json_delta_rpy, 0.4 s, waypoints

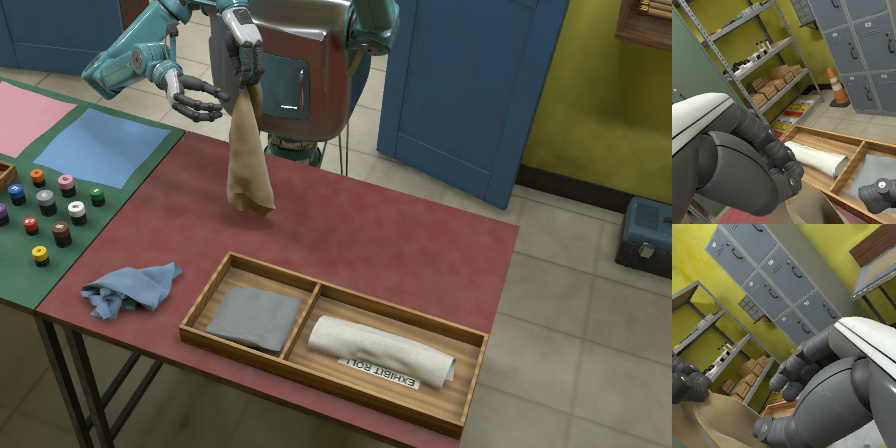R 509 40 1110, -9 99 -7, 100 9 0, 26, tips 15 26 125, 21 67 125, 4 68 125. L 490 83 1164, 35 10 -93, -46 -85 -26, 0, tips 15 -45 121, 21 -53 124, 4 -55 124. Base. Camera 1621 640 2025, -68 -20 -70, -34 94 6

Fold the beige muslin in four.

{"right": {"position": {"x": 1.3, "y": 14.1, "z": -0.2}, "thumb": {"thumb_x": 0.1, "thumb_y": 0.1, "thumb_z": 0.0}, "index": {"index_x": 0.0, "index_y": -0.1, "index_z": 0.2}, "middle": {"middle_x": 0.0, "middle_y": 0.7, "middle_z": 0.0}}, "left": {"position": {"x": 0.3, "y": 0.0, "z": 0.3}, "thumb": {"thumb_x": 2.3, "thumb_y": -7.1, "thumb_z": -2.9}, "index": {"index_x": -0.6, "index_y": 6.7, "index_z": -2.7}, "middle": {"middle_x": 0.3, "middle_y": 2.7, "middle_z": -1.2}}, "base": {"forward": 0.0, "left": -0.2, "turn_left": 0.0}}
